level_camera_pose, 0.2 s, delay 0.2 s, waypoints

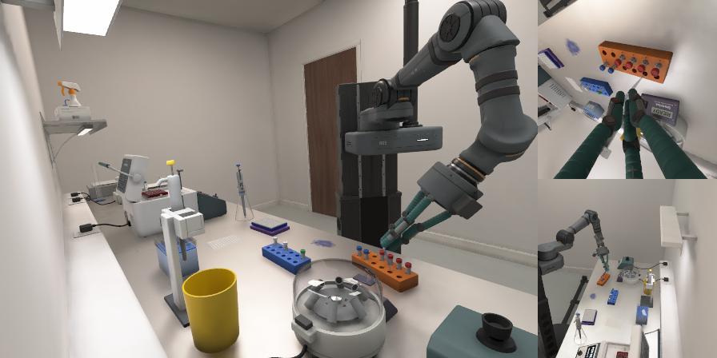R 250 266 578, -61 75 25, 70 66 -28, 10. Base. Camera 364, -1 17 99, 100 8 0
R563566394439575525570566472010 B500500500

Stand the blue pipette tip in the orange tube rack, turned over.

R563571394439575524570566472000
